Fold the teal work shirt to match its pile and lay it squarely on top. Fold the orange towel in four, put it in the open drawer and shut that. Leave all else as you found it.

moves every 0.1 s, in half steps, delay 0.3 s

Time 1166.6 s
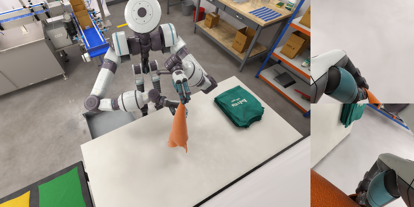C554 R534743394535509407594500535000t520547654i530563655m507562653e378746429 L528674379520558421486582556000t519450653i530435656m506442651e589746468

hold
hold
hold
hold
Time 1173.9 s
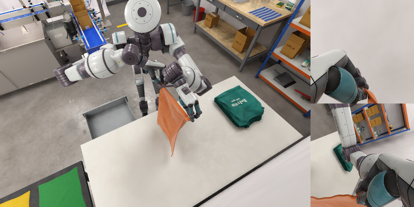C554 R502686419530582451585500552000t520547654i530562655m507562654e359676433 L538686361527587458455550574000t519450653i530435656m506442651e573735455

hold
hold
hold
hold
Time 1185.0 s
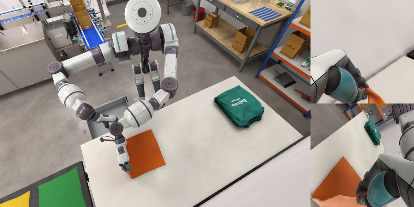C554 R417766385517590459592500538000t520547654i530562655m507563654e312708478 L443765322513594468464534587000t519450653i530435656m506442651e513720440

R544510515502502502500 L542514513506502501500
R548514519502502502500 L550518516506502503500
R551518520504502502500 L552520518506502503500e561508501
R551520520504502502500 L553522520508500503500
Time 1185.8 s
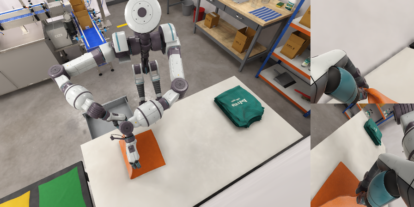C554 R432771391514592463593500536000t520547654i530562655m507563654e316710472 L457771327510596474464528589000t519450653i530435656m506442651e530723440

R546534519506500501500 L548534517508500503500
R544536517506500501500 L546536517508500503500
R544538517504500502500 L544538517508500503500e542514511
R542538517504500502500 L544538517508500503500e540512512
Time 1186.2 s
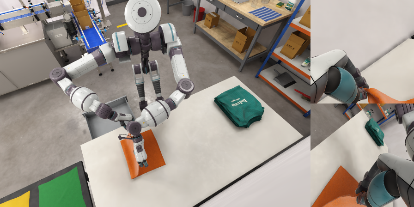C554 R442777395513593466593501537000t520547654i530562655m507562654e320712465 L467777331508597479464522591000t519450653i530435656m506442651e540727442

R542538517506500501500 L542538517506500503500e538514512
R542540515506500501500 L542540515506500503500
R540542516506500501500 L540544516506500501500
R536540514504500502500 L536542514506500501500
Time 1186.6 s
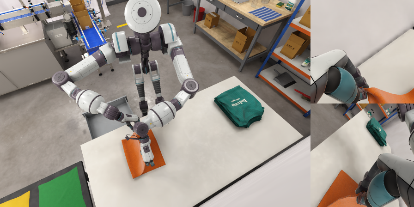C554 R450785398512594469593500536000t520547654i530562655m507562654e325715459 L476785335506599485464517592000t519450653i530435656m506442651e549730445

R530536513504500502500e522510477 L530536513506500501500
R523530509 L525528509
R517522506502500500500 L519524508504500502500
R511512505
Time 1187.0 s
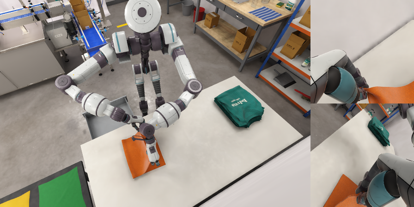C554 R458793402510596473593500536000t520547654i530562655m507562654e330719454 L484793338505599488464513592000t519450653i530435656m506442651e556735448

L502504502
hold
L500500500
hold
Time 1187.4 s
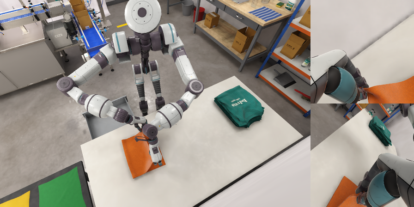C554 R462797403510596474593500536000t520547654i530562655m507562654e333720451 L487797339504599491464510593000t519450653i530435656m506442651e559737450

R500500500
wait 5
R504506504502500502500 L506506503
R511512507 L511512507
R517518510 L517518510502498500500
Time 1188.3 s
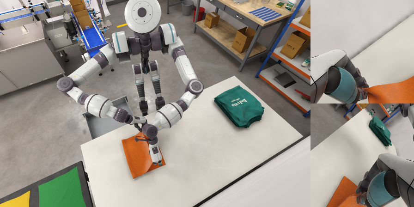C554 R461797403510596474593500537000t520547654i530562655m507562654e333720451 L487797339504599491464510593000t519450653i530435656m506442651e559737450

R521522512502500500500 L519522512502498502500e519504508
R524528515504500500500 L522528516502500502500
R524532515504500502500 L524532517502500502500
R524532513 L526534515504500502500
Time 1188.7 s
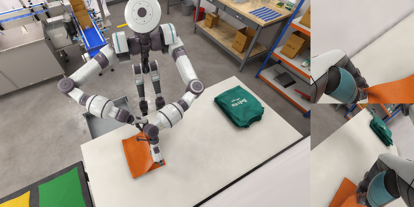C554 R464800405509597476593500537000t520547654i530562655m507562654e335722449 L490800341504600491463509592000t519450653i530435656m506442651e562739451

R522532514502502502500e520510486 L524534513504500502500
R522534514504502502500e519510486 L522534514504500502500
R519534512e519512488 L522534514
R517534512504500500500 L520536514504500502500
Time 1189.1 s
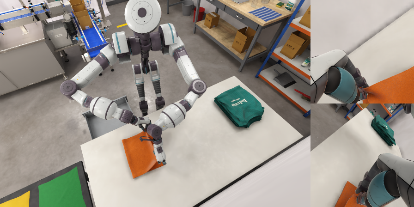C554 R469806407509597477593500536000t520547654i530562655m507562654e338725446 L494806344503600493463507593000t519450653i530435656m506442651e565741453

R515530510 L515530510
R509526509502498502500 L511524507
R507518505 L509520505502500500500
R504508502502500500500 L506510503
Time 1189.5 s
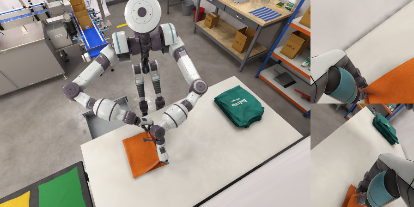C554 R472813410508598480593500536000t520547654i530562655m507562654e342727444 L498813347502600496463505593000t519450653i530435656m506442651e568744456

R502504502 L502504502
hold
hold
hold
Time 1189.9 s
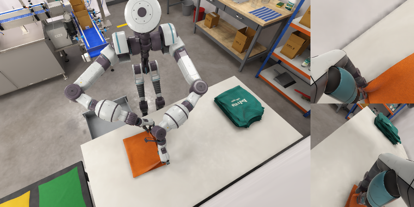C554 R474816411507598481593500536000t520547654i530562655m507562654e344729443 L499816348502600497463504593000t519450653i530435656m506442651e569746457

hold
hold
R502500500
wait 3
R502494502 L502494502
R505486506 L506488503
R509480507498500500500 L509480507
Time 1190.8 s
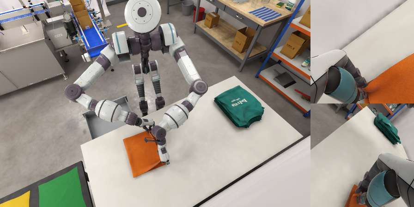C554 R474816411507598481593500536000t520547654i530562655m507562654e344729443 L499816348502600497463504593000t519450653i530435656m506442651e569746457

R509480509 L509480509
R511484509 L509484509500500502500
R509488509 L509490507e514490502
R509498507 L509498505
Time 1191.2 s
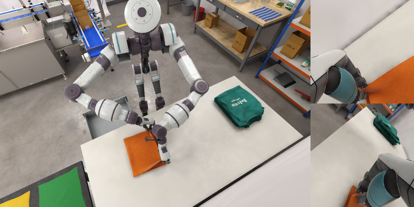C554 R475813412507598481593500536000t520547654i530562655m507562654e344729443 L501814348502600496463504593000t519450653i530435656m506442651e571745457

R506506503 L504504504
R504516504 L504516504
R502520502e506502495 L502520504
R502520502 L502522502
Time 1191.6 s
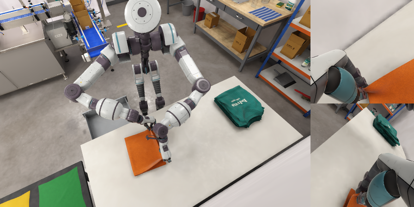C554 R477812414507598480593500536000t520547654i530562655m507562654e345729442 L502812350501600496463504593000t519450653i530435656m506442651e574744458

R502518502 L500518502
L500512500
hold
hold
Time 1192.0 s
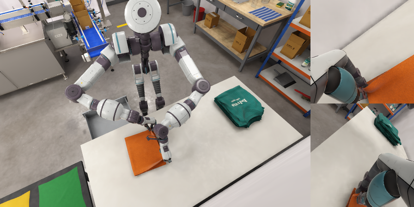C554 R477816414507598480593500536000t520547654i530562655m507562654e346729441 L503816350501600497463504593000t519450653i530435656m506442651e574745459

R500500500
hold
Rt505536484i498478490m499492496 Lt506466484i498526488m501503498
Rt503519492i499493496m499503498 Lt504484493i499510495m500493501
Rt502496498i500513501m499515500 Lt503508499i500489500m499482503
Rt501486499i499515499 Lt502519501i499483500m499477504
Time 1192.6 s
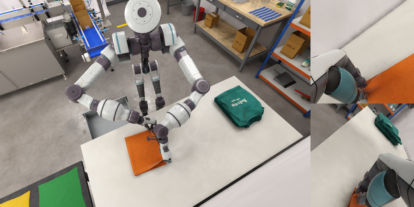C554 R477817414507598480593500536000t520547654i530562655m507562654e346730441 L503817350501600497463504593000t519450653i530435656m506442651e574746459

Rt503482500i499521500m500519502 Lt504522501i499482498m500482502
Ri500515499m500511501 Lt501515501i499487499m500490501
Rt500495500i500508500m500506501 Lt500504500i500496499
Ri500501500
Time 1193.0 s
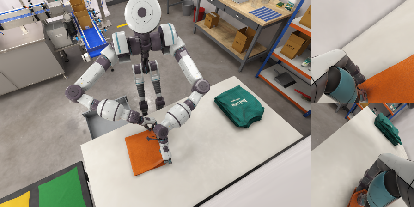C554 R477817414507598480593500536007t521545652i530571655m506574653e346730441 L503817350501600497463504593007t520455652i530427655m505427654e574746459

Rm500499500
hold
Rt500503500
Rt501506499i500498499m500498499
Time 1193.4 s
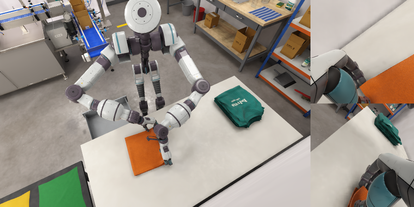C554 R477817414507598480593500536032t521532653i529584654m506584655e346730441 L503817350501600497463504593031t521468653i530416654m505417655e574746459

Rt501510498i500495499m500497499
hold
Rt499495501i500501501m500501501
Rt499492502
hold
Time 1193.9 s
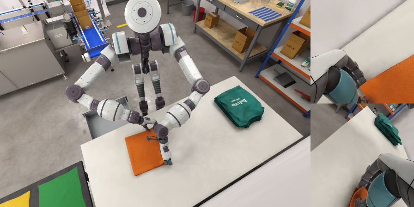C554 R477817414507598480593500536022t522539652i529581654m506582654e346730441 L503817350501600497463504593031t521468653i530416654m505417655e574746459

hold
hold
hold
R500482500500502500500t500498500i500503500m500503500 L500482500t500503500i500498501m500497500
R498464500502506500500t500494500i500506500m500506500 L500464502t500506500i500494501m500493500
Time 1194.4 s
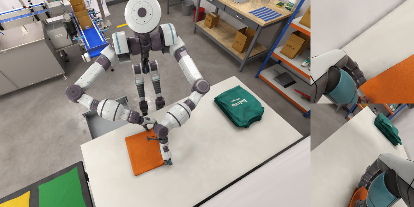C554 R477817414507598480593500536030t521533653i529583655m506583655e346730441 L503817350501600497463504593031t521468653i530416654m505417655e574746459

R498450498502510500500t500491500i500509500m500509500 L500450502t500509500i500491500m500490500e511470495
R494452499504514502500t500491500i500509500m500509500 L501454506t500509500i500492500m500492500
R485454490506522501500 L499458508t500506500
R475458479506532499500 L497468512502502502500i500498500
R464464470506538499500 L496474515
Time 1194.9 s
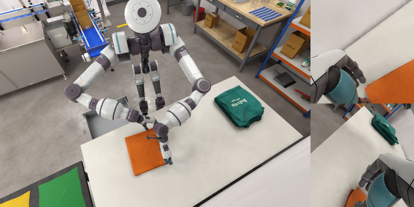C554 R477811414507598481595500533040t521528653i529588655m506588655e345727442 L503811351501600496463504593041t521473653i530411655m505411655e575743459

R454468463506538499500e463474528 L492474519
R445470456506536499500e463474530 L489476523500500502500
R440472450506536499500e465478530 L487480526
R436480449506538499500e465484532 L487488526500500502500
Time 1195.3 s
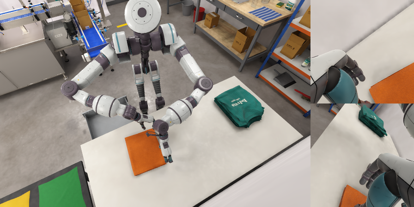C554 R472802411503599484599499513052t521522653i530594655m506594655e340723445 L502804353500600497464503593052t521478653i530406655m505406655e578740459

R438484449506538499500 L487490526
R444486450506538499500 L489490525502500502500
R449492456506536501500 L487496528502500504500
R457498459506536499500 L487498526
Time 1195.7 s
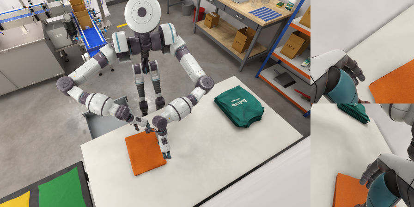C554 R461797401500599489599499487052t521522653i530594655m506594655e332719451 L500800358499600497464503593052t521478653i530406655m505406655e580739460

R461500460504538498500 L489500523
R469502459504538496500 L487500524500500502500e504500502
R473502457504538496500 L487502526e506500501
R476504452504536496500e502500498 L485502526e504502504
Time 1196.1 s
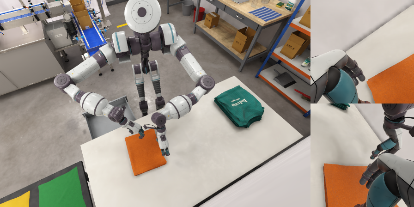C554 R450795392498600494592500461052t521522653i530594655m506594655e328717456 L497798363497600497464502593052t521478653i530406655m505406655e582740461

R480506450504536496500e506500495 L487504526502500502500e502506504
R486508449504536496500 L485502526e502506504
R488514449504538496500 L485508528500500502500e503508506
R492514447502538496500 L483508528500500502500
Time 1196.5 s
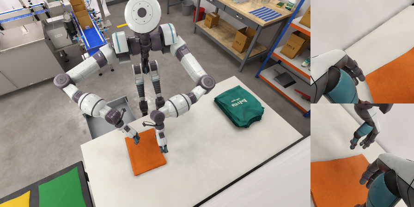C554 R444795383500600498579499438052t521522653i530594655m506594655e327718457 L495799369496600497464501593052t521478653i530406655m505406655e583741462

R494514446502536496500 L485508526
R497522452504534498500 L485512526
R501520454504530498500 L487510524500500502500
R502516464502526498500 L490508517
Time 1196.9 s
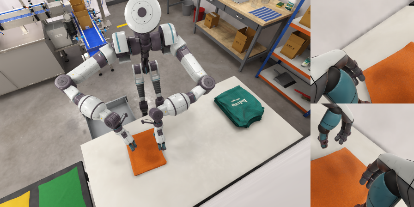C554 R442797372503600501560498420052t521522653i530594655m506594655e329719455 L491799374495600497464501593052t521478653i530406655m505406655e583742463

R503514473500518498500 L492508515
R500508486500510500500
hold
hold
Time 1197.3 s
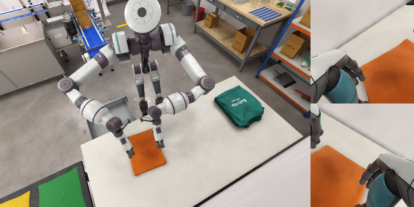C554 R442801363506600503541500409052t521522653i530594655m506594655e334723451 L489802379494600497463500593052t521478653i530406655m505406655e583744464

R500500500498500500500
hold
hold
R502518502 L500518500
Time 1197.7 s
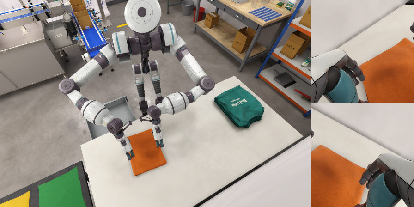C554 R442802362506600503537500407052t521522653i530594655m506594655e335724450 L488802380494600497464500593052t521478653i530406655m505406655e583745464

R502536502 L498536500e496512502
R500548502 L496548500e494518503
R498544498500502500500e506510495 L496544498e494518505
R498542500 L498546500e495522507
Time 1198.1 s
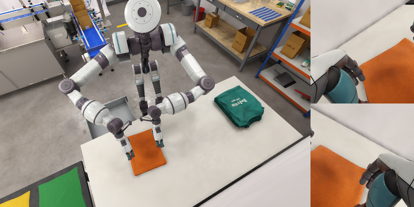C554 R442803361506600502537499407052t521522653i530594655m506594655e335725450 L488803380494600497464500593052t521478653i530406655m505406655e583745464

R500540502 L498542500500500502500e495520507
R500526502 L498526500
hold
R500500500
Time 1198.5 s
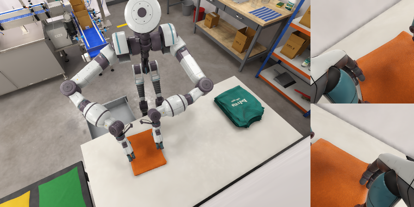C554 R442812362507600502536500407052t521522653i530594655m506594655e336727449 L487812380494600498464500593052t521478653i530406655m505406655e581749465

hold
hold
hold
R500502498 L500502500
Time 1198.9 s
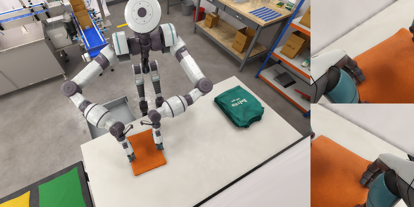C554 R442815362507600502536500407052t521522653i530594655m506594655e337729449 L487816380493600498464499593052t521478653i530406655m505406655e581751466

R500504500 L500504500
R502508500 L500508500
R502508500 L500508500
R500508500 L500508500
R500508500 L500508500
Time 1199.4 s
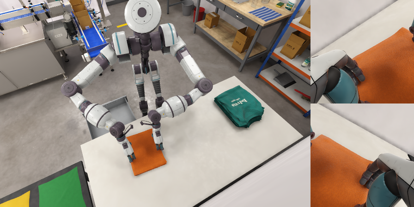C554 R442816362507600502536500407052t521522653i530594655m506594655e337729449 L487816380493600498464500593052t521478653i530406655m505406655e581751466

R500510500 L498508500
R500510500 Lm501499500
R500510500502500500500 L500508500t501500500
hold
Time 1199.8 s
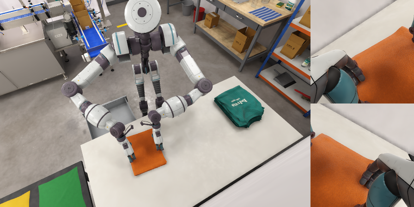C554 R442818362507600502536500407052t521522653i530594655m506594655e337730449 L487817380493600498464500593052t521478653i530406655m505406655e581752466

Rt501500500
Ri501500500
Lm500499500
hold
Rt501500500
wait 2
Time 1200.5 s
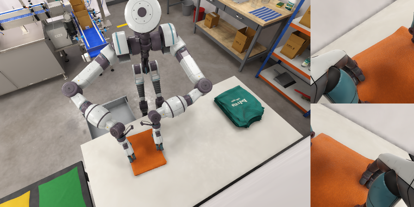C554 R442818362507600502536500407052t521522653i530594655m506594654e338730449 L487818380493600497464500593052t521478653i530406655m506406654e581752466

Rt500503500i500497500m500497500 Lt500497500i500504500m500502501
Rt500505500i500495500m500495500 Lt500495500i500505500m500504501
Li500505500
R500510502t500504500i500495500m500496500 L500508498t500495500i500506500m500505500
Rt500504500i500495500m500496500 Lt500496500i500506500m500505500
R500508502t500504500i500495500m500496501 Lt500496500i500506500m500505500
Rt500504500i500495500m500496501 Lt500495500i500506500m500505500
Rt500505500i500494500m500496501 L500508500t500495500i500506500m500504500
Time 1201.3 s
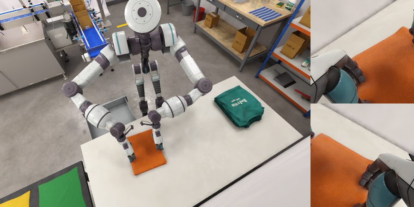C554 R442818362507600502536500407044t521525653i530589655m506589654e338730449 L487818380493600497464500593044t521475653i530411655m506410654e580752466

R500510500t500505500i500494500m500495500 Lt500495500i500507500m500504501
Rt500505500i500494500m500495500 Lt500494500i500507500m500504501
Rt500505500i500494500m500495500 Lt500494499i500507499m500504500
Rt500505500i500494500m500496501 Lt500494500i500508499m499505500
